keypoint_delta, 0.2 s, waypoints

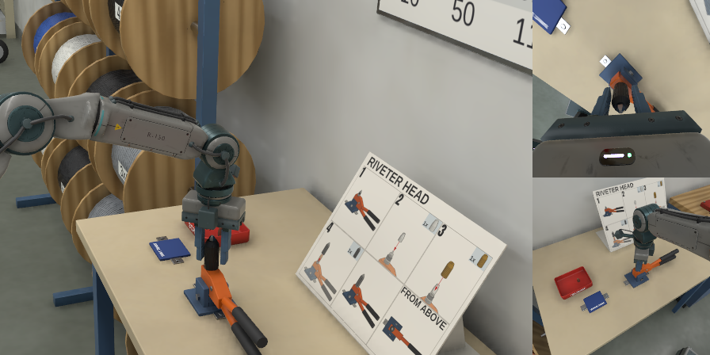R -62 750 1334, 0 100 0, 97 0 -25, 37. Camera 1703, 2 40 92, 100 -6 0

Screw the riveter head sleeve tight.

R499500500501500498501500501
